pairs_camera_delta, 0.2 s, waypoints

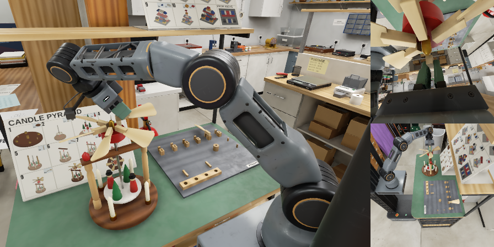R -184 -35 625, 46 55 69, -54 -45 71, 11. Base. Camera 622, 2 -88 -47

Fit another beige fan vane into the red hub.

position x=+0 y=+5 z=+2 rotation rx=+0.1 ry=-0.3 rz=+0.2 grip=-11
